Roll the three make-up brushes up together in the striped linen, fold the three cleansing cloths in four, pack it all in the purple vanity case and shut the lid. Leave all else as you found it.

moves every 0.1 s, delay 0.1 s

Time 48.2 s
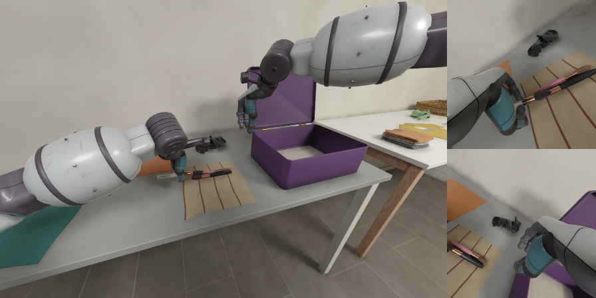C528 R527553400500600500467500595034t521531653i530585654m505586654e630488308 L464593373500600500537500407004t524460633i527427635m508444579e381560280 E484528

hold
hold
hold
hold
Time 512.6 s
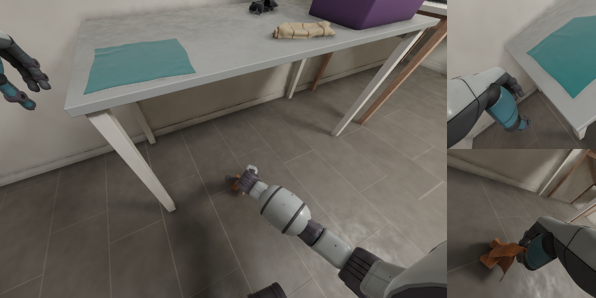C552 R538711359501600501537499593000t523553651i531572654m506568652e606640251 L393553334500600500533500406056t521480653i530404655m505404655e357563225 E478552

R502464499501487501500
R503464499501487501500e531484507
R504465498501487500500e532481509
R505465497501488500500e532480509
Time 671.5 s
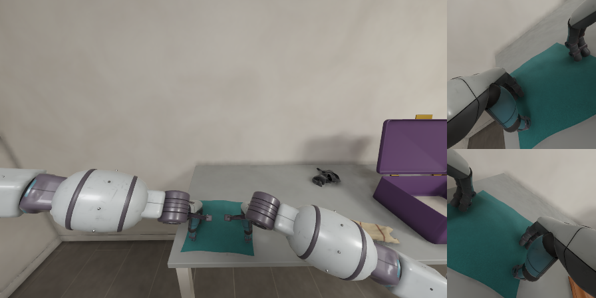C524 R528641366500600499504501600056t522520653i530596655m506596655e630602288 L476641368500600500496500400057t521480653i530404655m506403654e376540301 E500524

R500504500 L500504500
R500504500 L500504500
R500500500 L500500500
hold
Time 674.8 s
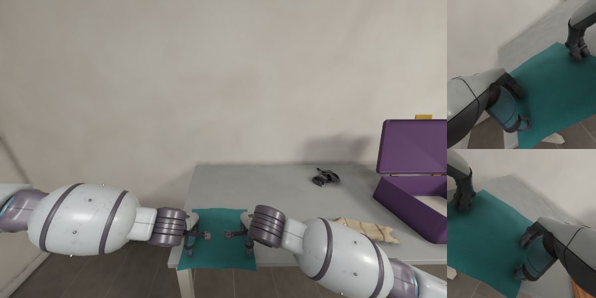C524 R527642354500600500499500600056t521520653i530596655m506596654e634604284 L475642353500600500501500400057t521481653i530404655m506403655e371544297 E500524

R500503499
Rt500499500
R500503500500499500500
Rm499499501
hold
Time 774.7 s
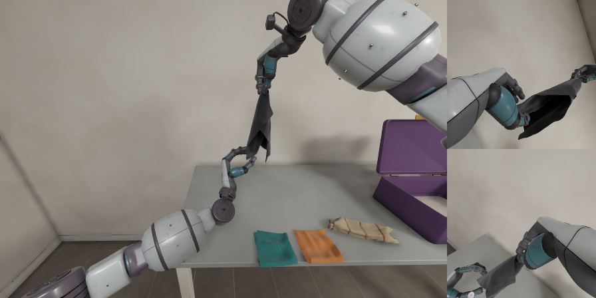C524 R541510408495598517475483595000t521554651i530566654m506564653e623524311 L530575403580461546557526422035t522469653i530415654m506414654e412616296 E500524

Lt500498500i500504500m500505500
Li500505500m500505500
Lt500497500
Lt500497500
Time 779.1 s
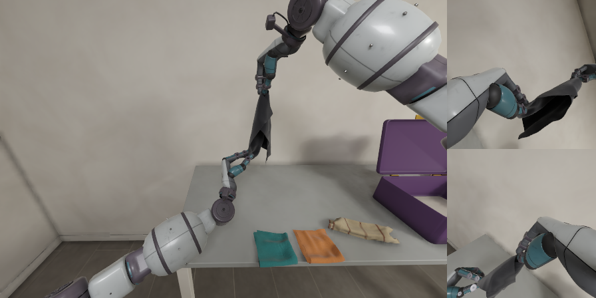C524 R541510408495598517475483595000t521554651i530566654m506564653e623524311 L530575403580462546557526422000t521451654i533437655m506439655e414622293 E500524

Le525530479
Le528529478
Le530527478
Le532525478
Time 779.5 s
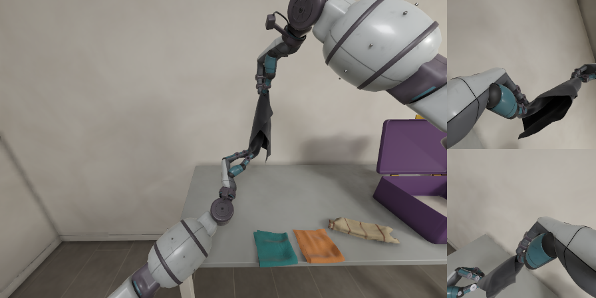C524 R541510407495598517475483595000t521554651i530566654m506564653e623524311 L530574403580462546557527422000t521451654i533437655m506439655e425634284 E500524

Le534523478
Le536522478
Le538519479
Le539517479
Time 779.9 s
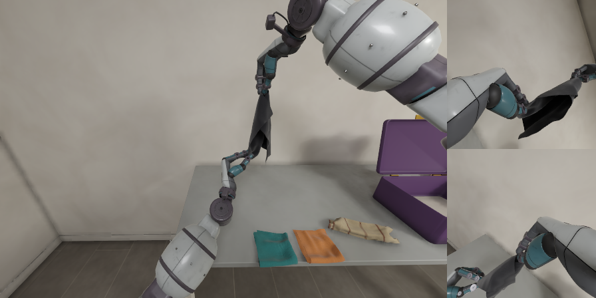C524 R541510408495598517475483595000t521554651i530566654m506564653e623524311 L530575403580462546557527422000t521451654i533437655m506439655e438644275 E500524

Le541514480
Le542512480
Le542509482
L500500500e537506484
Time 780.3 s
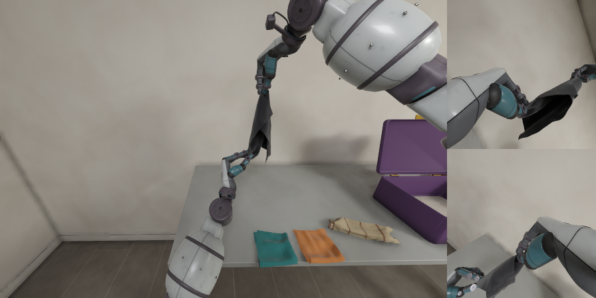C524 R541510407495598517475483595000t521554651i530566654m506564653e623524311 L530574403580461546557527422000t521451654i533437655m506439655e455650267 E500524

Le527503489
L499500500e516501493
Le509501496
hold
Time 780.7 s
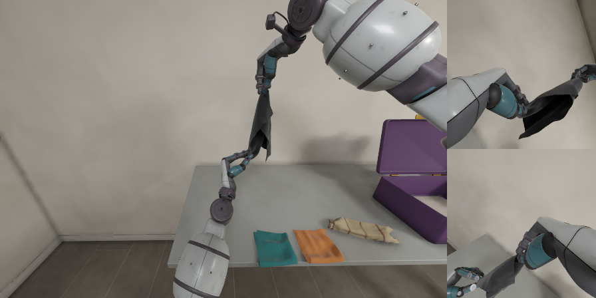C524 R541510407495598517475483595000t521554651i530566654m506564653e623524311 L530575403580461546557526422000t521451654i533437655m506439655e467651262 E500524

hold
hold
hold
hold
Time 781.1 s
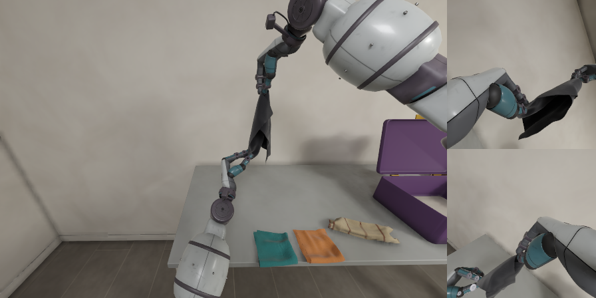C524 R541510407495598517475483595000t521554651i530566654m506564653e623524311 L530574403580461546557526422000t521451654i533437655m506439655e468651262 E500524

hold
Le504500498
hold
hold
hold
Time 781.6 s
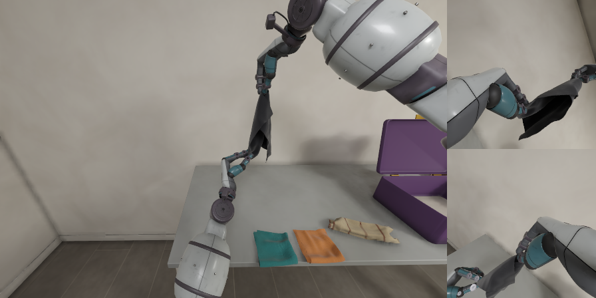C524 R541510407495598517475483595000t521554651i530566654m506564653e623524311 L530574403580461546557526422000t521451654i533437655m506439655e469651262 E500524

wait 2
Le502500499
Le502500499
Le502500499
Le502500499
R501500500 L499499500500500501500e500500500
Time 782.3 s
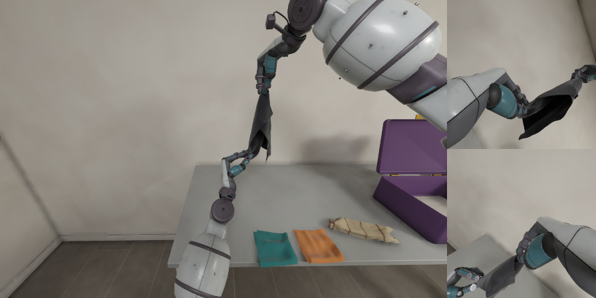C524 R541510407495598517475483595000t521554651i530566654m506564653e623524311 L530574403580461546557526422000t521451654i533437655m506439655e469651262 E500524

R503499500 L495496500498500504500e495499501
R505499499500501501500 L491492501496499508500e487499505
R507499499 L485487502494499513500e475498510
R509500499500501502500 L477483504491497517500e463496517
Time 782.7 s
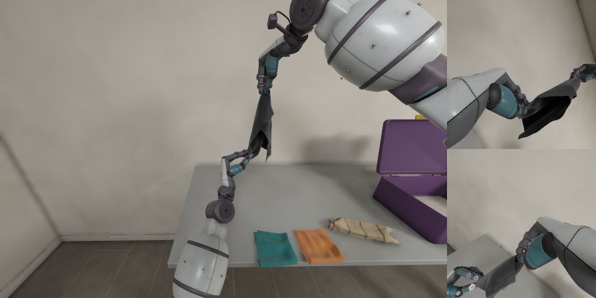C524 R542510407495598517476482595000t521554651i530566654m506564653e623524310 L530573402582465545555528421000t521451654i533437655m506439654e468651262 E500524

R509499499500501502500 L471478506490496519500e456492523
R509500498500502501500 L470478506490496519500e454488526
R508499498500502501500 L478479503492498516500e461485525
R508500499 L487484502493499514500e464483525
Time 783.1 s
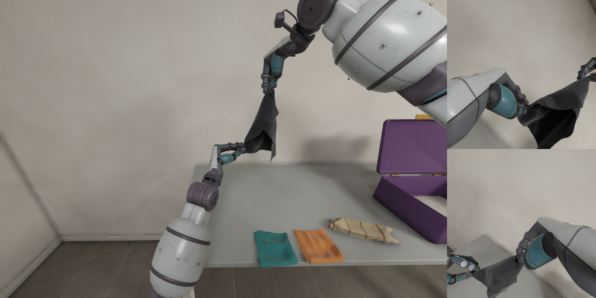C524 R546509407493598517478482596000t521554651i530566654m506564653e626525309 L521567404586491550550531419000t521451654i533437655m506439654e454649269 E500524

R510501499499501502500 L489481502494499514500e456478529
R510501499499501502500 L488480502494499515500e453472532
R509501499500502502500 L487480502494500515500e458469531
R507501499500502502500 L488479501493500514500e465468530
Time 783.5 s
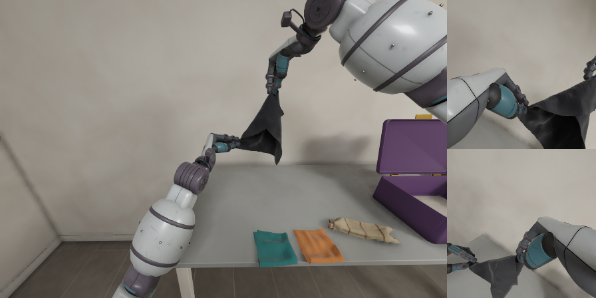C524 R550510406491598517480482596000t521554651i530566654m506564653e628526307 L515560405585513551545533417000t521451654i533437655m506439654e437640281 E500524

R508502499500502502500 L489479501493499514500
R509503499500502502500 L491479501494499515500
R510504499500502502500 L491478502494500515500
R509504498500501502500 L491478502493500514500
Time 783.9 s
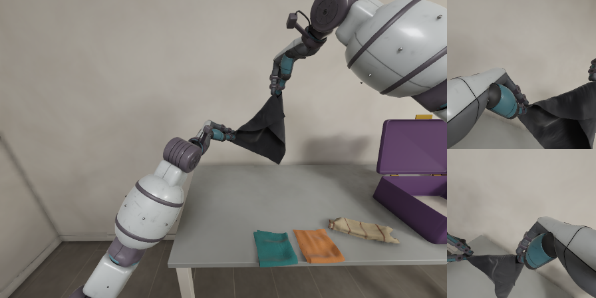C524 R553511406488598517484481597000t521554651i530566654m506564653e631528306 L511552406579535550539534415000t521451654i533437655m506439654e425626293 E500524

R508504498500502502500 L491479502493500514500
R508505499500502502500 L492479502493499515500
R508506499500502502500 L492478502493499515500e488456525
R508506499500502503500 L493478502494500515500e490455524
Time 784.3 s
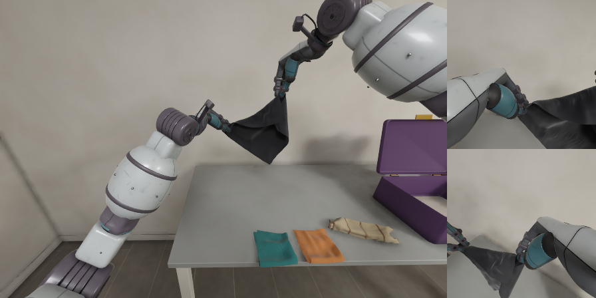C524 R556513405486597518487481597000t521554651i530566654m506564653e634530304 L507544406569555546533533411000t521451654i533437655m506439654e419610304 E500524

R507505499500502503500e508503493 L494478502494500514500e494456522
R506506499500502503500 L495478501493499514500
R505506499500502502500 L496477501493499514500
R503508499500502502500 L497478502493499515500
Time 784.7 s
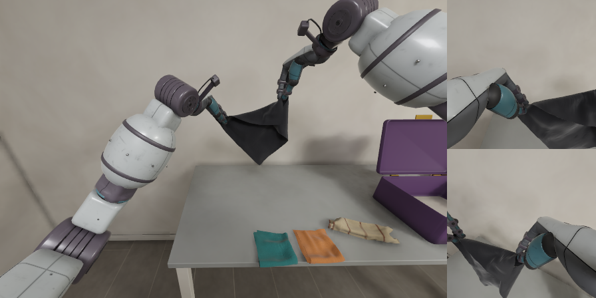C524 R559515405482597518491480598000t521554651i530566654m506564653e638532301 L503536407556572541527530409000t521450654i533437655m506439654e416592313 E500524

R502508500500502503500 L497477503494499515500
R502508500500502503500 L498478502494499514500
R502507499500502502500 L498480501494499512500
R501506499500502502500 L499483500495500510500
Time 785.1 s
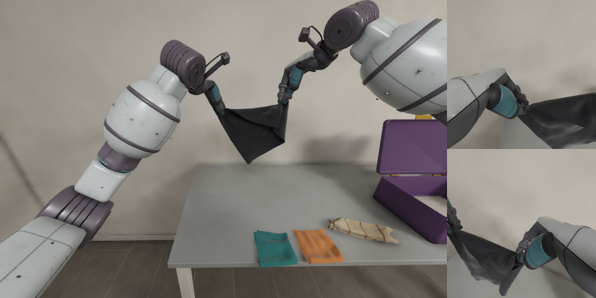C524 R560518405479596519494480598000t521554651i530566654m506564653e640535300 L502528407539586534522526406000t521450654i533437655m506438654e418574320 E500524

R500505499 L499486501497500508500
R499504500500501501500 L500491501498500506500
hold
hold
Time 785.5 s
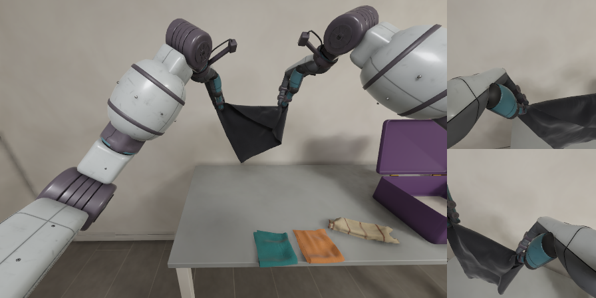C524 R560521405478596519497480598000t521554651i530566654m506564653e641536299 L501523407530591529520524405000t521450654i533437655m506438654e421563324 E500524

L499500500
hold
hold
hold
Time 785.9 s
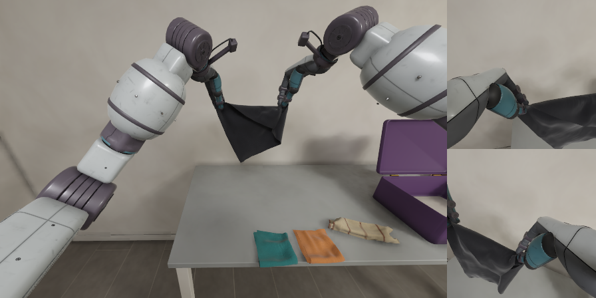C524 R560520405478596519497480598000t521554651i530566654m506564653e641536299 L501523407530591529520524405000t521450654i533437655m506438654e421562324 E500524

hold
hold
hold
hold
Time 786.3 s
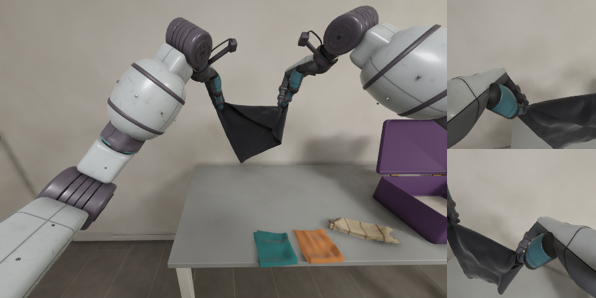C524 R560520405478596519497480598000t521554651i530566654m506564653e641536299 L501523407530591529520524405000t521450654i533437655m506438654e421562324 E500524

hold
hold
hold
hold
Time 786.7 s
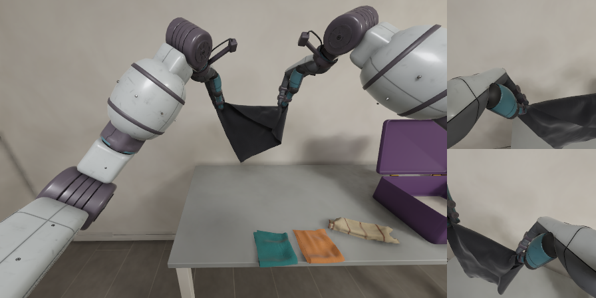C524 R560520405478596519497480598000t521554651i530566654m506564653e641536299 L501523407530591529520524405000t521450654i533437655m506438654e421562324 E500524

hold
hold
Ri499486494
Rt502510496i499492497m500498499
Rt501496500i500502499m500506500
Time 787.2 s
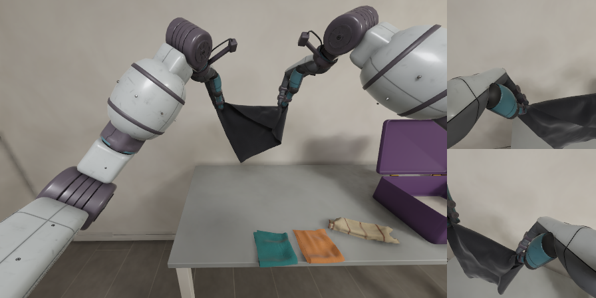C524 R560520405478596519497480598000t521554651i530566654m506564653e641536299 L501523407530591529520524405000t521450654i533437655m506438654e421562324 E500524

Rt501488502i500508501m500510501
Rt501487502i500509501m500510501
Rt501489502i500507501
Rt500496501i500502500m500502500
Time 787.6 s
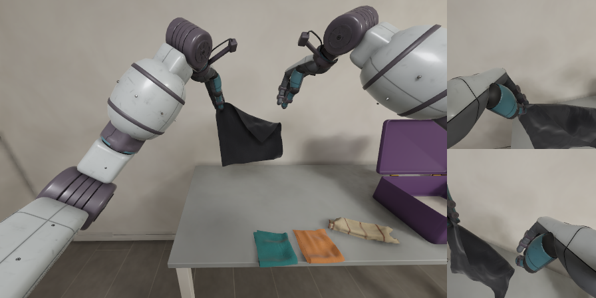C524 R560520405478596519497480598012t522543653i530574655m506575654e641536299 L501523407530591529520524405000t521450654i533437655m506438654e421562324 E500524

hold
Rt500499500i500501500m500501500
Rt500496500i500505500m500505500
hold
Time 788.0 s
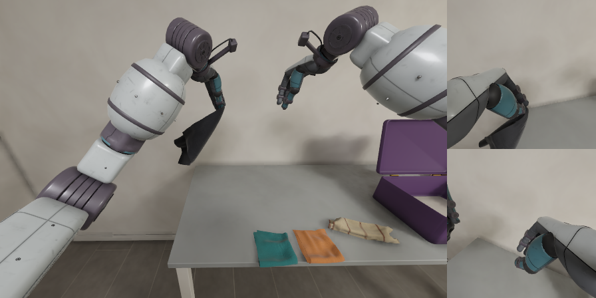C524 R560520405478596519497480598016t522540653i530576655m506576654e641536299 L501523407530591529520524405000t521450654i533437655m506438654e421562324 E500524

Ri500503500
hold
hold
Rt500498500i500501500m500501500
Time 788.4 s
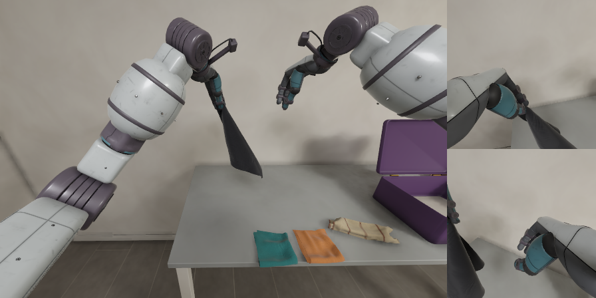C524 R560520405478596519497480598024t521536653i530580655m506580654e641536299 L501523407530591529520524405000t521450654i533437655m506438654e421562324 E500524

Rt500495500i500505500m500505500
Rt500495500
hold
hold
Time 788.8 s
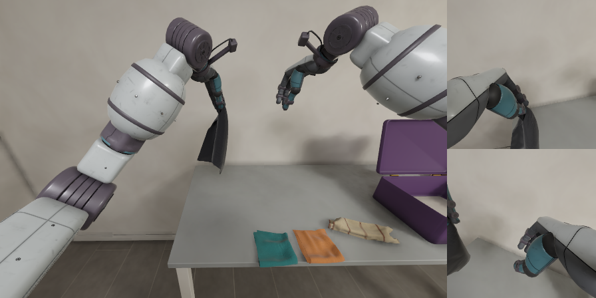C524 R560520405478596519497480598032t521532653i530584655m506585654e641536299 L501523407530591529520524405000t521450654i533437655m506438654e421562324 E500524

hold
R501499500t500499500i500501500m500501500
R504497500t500495500i500504500m500504500
R507495499499500501500i500505500m500505500
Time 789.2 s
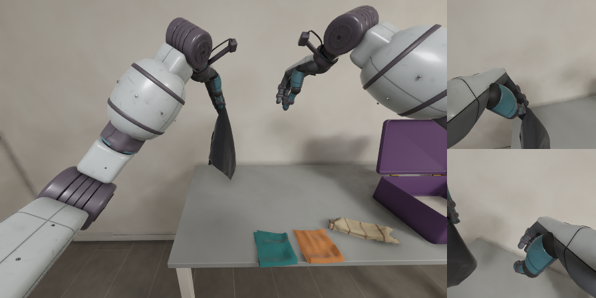C524 R560520405478596519497480598035t521531653i530586655m506586654e641536299 L501523407530591529520524405000t521450654i533437655m506438654e421562324 E500524

R512495498498500504500
R517496497497500507500 L501500500500500501500
R524498497496500511500 L503500500500500504500
R528500496496499514500e517510483 L505499500500500507500
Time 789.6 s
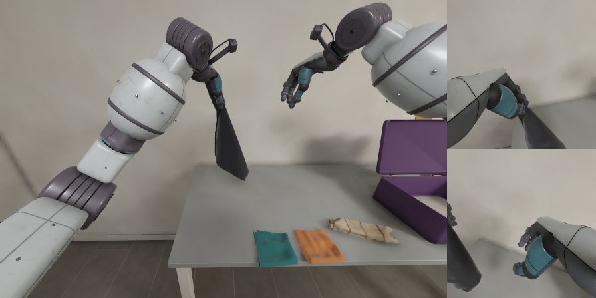C524 R565518404471594516498483598043t521526653i530590655m506590654e643537297 L501523407529591529519524405000t521450654i533437655m506438654e421562324 E500524

R528503496496499516500 L507498499501501510500
R525506495496500516500 L509498498501502512500
R521515495496500516500 L509499498501502514500
R519524495497499516500 L508499499500501514500e505479503
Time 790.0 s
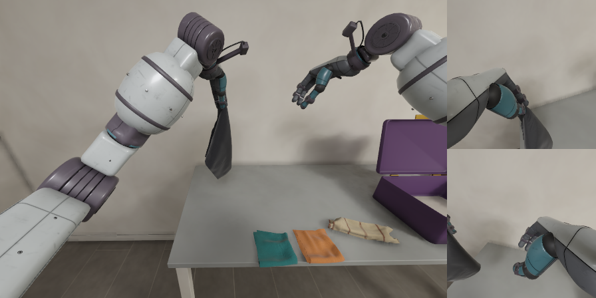C524 R575519402451586510501488599044t521526653i530590655m506590654e649542290 L503522407516594530514528405000t521450654i533437655m506438654e423557325 E500524

R520533495498499517500 L508499499500501514500
R519539495498499517500 L509498499501502514500
R517544494497499516500e518529469 L510499498501502514500
R514546495497499516500e515527471 L509500498501501513500
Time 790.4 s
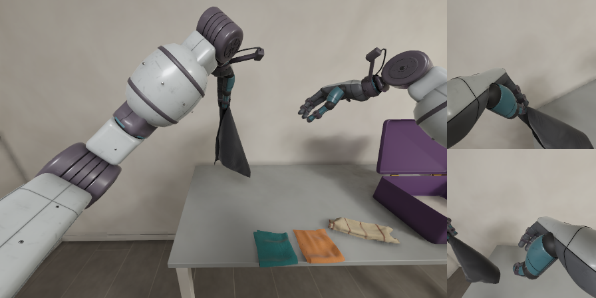C524 R582533399431573506501492600044t521526653i530590655m506590654e657554280 L506522407496595530505531405000t520450654i533437655m506438654e426549326 E500524

R511546496497499516500e512527473 L508499499500501513500
R507546496498499517500e509527476 L508499499500502514500
R504544497498499517500 L509499499501502514500
R500541498498499517500 L509500498501502513500
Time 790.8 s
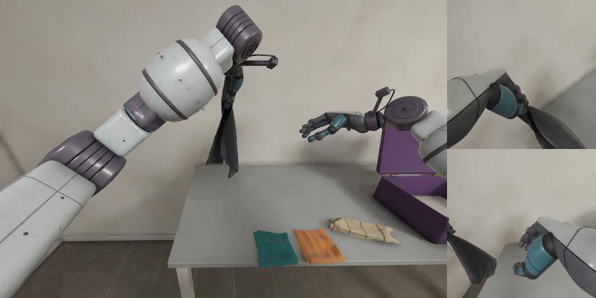C524 R585552397416555503501497600044t521526653i530590655m506590654e663565269 L509521406478592531497531405000t520450654i533437655m506438654e430542327 E500524

R495541499498499516500 L509500498501502513500
R491541500499498516500 L508501499500501513500e505476499
R488538501499498514500 L508500499500501512500e503471498
R488533500499499513500 L506499499501501511500e502479498
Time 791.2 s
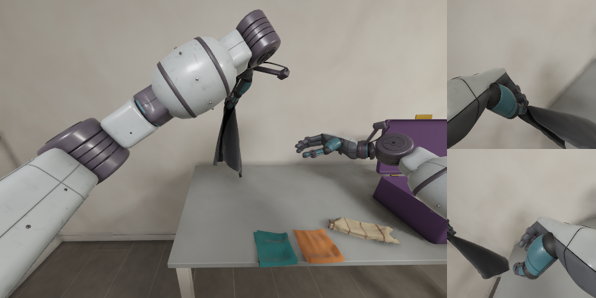C524 R583568397406534500500499600044t521526653i530590655m506590654e662578263 L512521406461586532489531405000t520450654i533437655m506438654e433535327 E500524

R489525500499499510500 L505501498500502508500e503487499
R492518500500499507500 L503500499500501505500e500487498
R495508501500500504500
R498504500 L500500500500500501500
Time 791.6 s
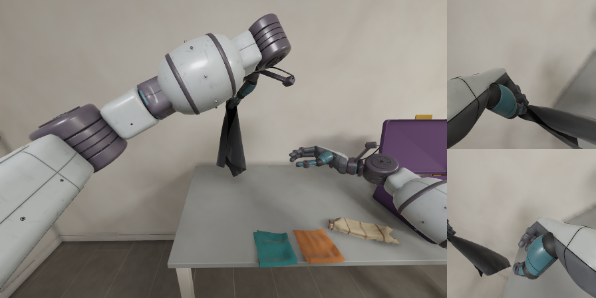C524 R578578397402521499499500600044t521526653i530590655m506590654e658590262 L513522405453581534484530406000t520450654i533437655m506438654e434528327 E500524

hold
hold
hold
hold
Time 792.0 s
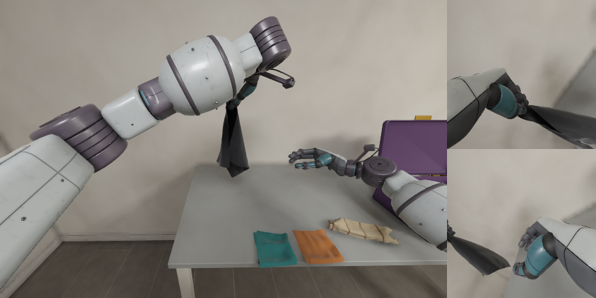C524 R578578397402520499499500600044t521526653i530590655m506590654e658591262 L513522406452581533484529406000t520450654i533437655m506438654e434528327 E500524

hold
hold
hold
hold
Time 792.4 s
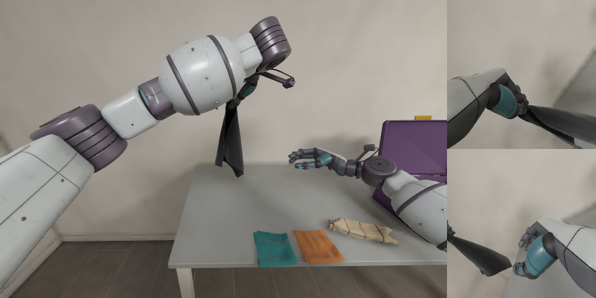C524 R578578397402521499499500600044t521526653i530590655m506590654e658590262 L513522406452581533484529406000t520450654i533437655m506438654e434528327 E500524

hold
hold
hold
hold
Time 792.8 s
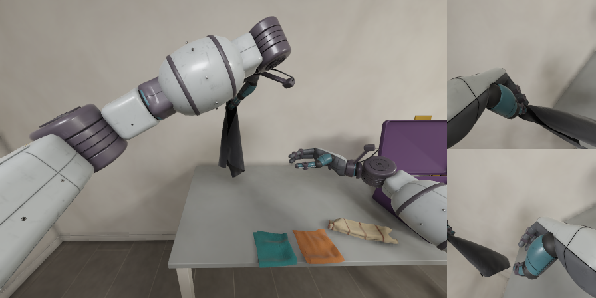C524 R578578397402521499499500600044t521526653i530590655m506590654e658590262 L513522406452581533484529406000t520450654i533437655m506438654e434528327 E500524

hold
hold
hold
hold
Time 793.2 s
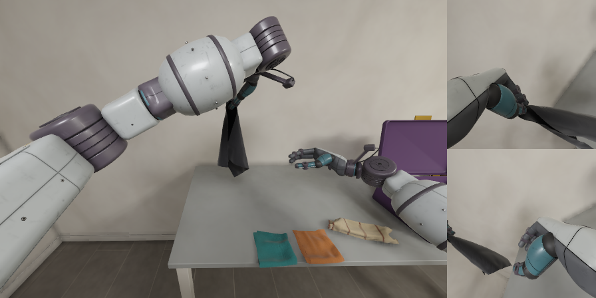C524 R578578397402521499499500600044t521526653i530590655m506590654e658590262 L513522406452581533484529406000t520450654i533437655m506438654e434528327 E500524

hold
hold
hold
hold
